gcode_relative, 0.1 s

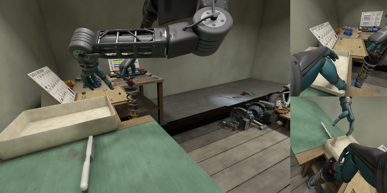R 325 -17 1001, 0 0 -100, 90 43 0, 8, tips 16 31 106, 19 63 108, 6 44 70, -10 41 62. L 480 128 1032, -43 -25 -87, -51 86 0, 91, tips 15 6 124, 21 -99 125, 4 -100 125, -13 -99 121. Base. Camera 517 737 1182, -33 -88 -35, -93 37 -7

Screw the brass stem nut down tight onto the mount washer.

T1 G91 G1 X0.1 Y-0.5 Z0.2 A0.1 B-0.1 C-9.6 S0.0
T1 M100 (middle) 0.0 0.1 -1.8
T1 M100 (ring) 0.0 0.0 -1.4
